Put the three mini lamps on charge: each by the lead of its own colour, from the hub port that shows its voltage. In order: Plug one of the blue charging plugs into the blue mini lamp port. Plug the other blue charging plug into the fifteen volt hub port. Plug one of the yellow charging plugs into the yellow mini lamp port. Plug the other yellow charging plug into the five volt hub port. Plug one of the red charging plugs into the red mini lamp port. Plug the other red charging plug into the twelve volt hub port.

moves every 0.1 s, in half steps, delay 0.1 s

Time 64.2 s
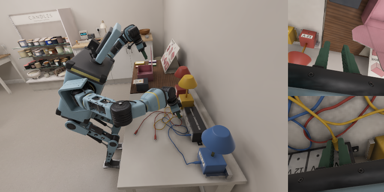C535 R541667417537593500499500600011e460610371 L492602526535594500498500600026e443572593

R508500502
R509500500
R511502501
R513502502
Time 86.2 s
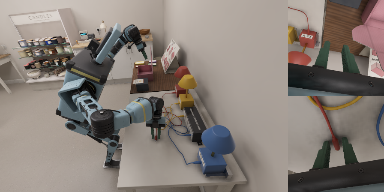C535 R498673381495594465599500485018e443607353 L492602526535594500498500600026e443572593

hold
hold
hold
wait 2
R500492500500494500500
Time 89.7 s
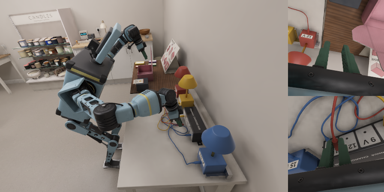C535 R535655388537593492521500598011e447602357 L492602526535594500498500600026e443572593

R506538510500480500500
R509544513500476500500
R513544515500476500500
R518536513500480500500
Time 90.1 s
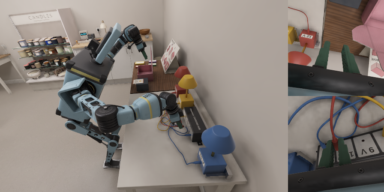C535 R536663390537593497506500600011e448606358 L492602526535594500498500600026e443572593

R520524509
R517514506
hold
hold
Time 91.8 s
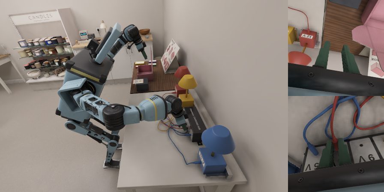C535 R543667392536593500500500600011e454608363 L492602526536593500498500600026e443572593

R517502501
hold
hold
hold
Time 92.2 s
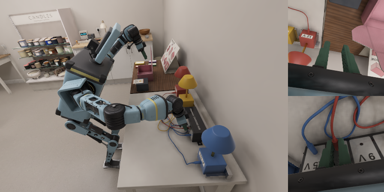C535 R544667392536593500500500600011e454608364 L491602526536593500498500600026e443572593

R508502502
R502502501
R499502502
R496500503
R496500503
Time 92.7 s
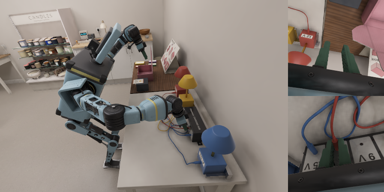C535 R544667392538593500500501600011e453608362 L492602526535594500498500600026e443572593

hold
hold
R500498500500500500500
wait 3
R498500499500500500515
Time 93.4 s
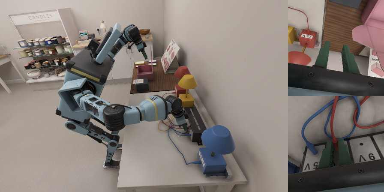C535 R544667392538593500500501600011e453608362 L492602526535594500498500600026e443572593

hold
hold
hold
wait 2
R486482502
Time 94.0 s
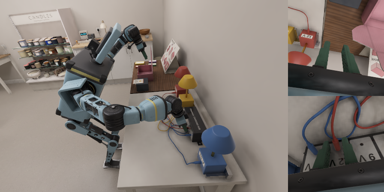C535 R544667392538593500500501600026e453608362 L492602526535594500498500600026e443572593

R469464501502498501500
R449444500
R436434499
R428428499
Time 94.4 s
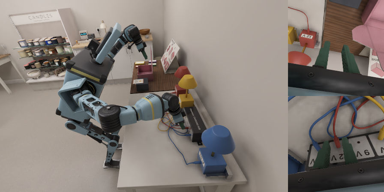C535 R536659392538593501499500600026e446604355 L492602526535594500498500600026e443572593

R426430498
R426432498
R425432500
R429438500e456478477
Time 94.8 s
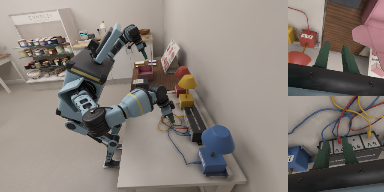C535 R520644391538592500499500600026e435601348 L492602526535594500498500600026e443572593

R436446499e462482482
R452460499
R467472500
R482486500
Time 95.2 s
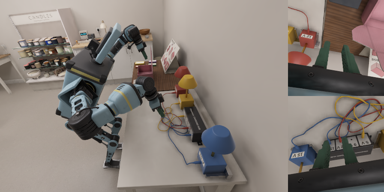C535 R507634391538593500499500600026e428598344 L492602526535594500498500600026e443572593

hold
hold
R502500501500502500500
hold
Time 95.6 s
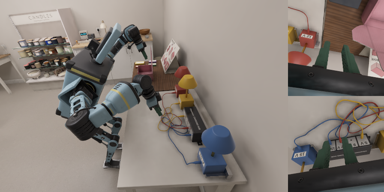C535 R506633391537593501499500600026e427598344 L492602526535594500498500600026e443572593

hold
hold
hold
hold
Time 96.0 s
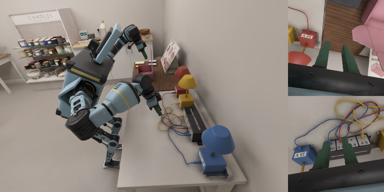C535 R506633391538593500499500600026e427598344 L492602526535594500498500600026e443572593

hold
hold
hold
hold
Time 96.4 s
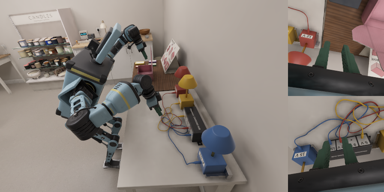C535 R506633391538593500499500600026e427598344 L492602526535594500498500600026e443572593

done
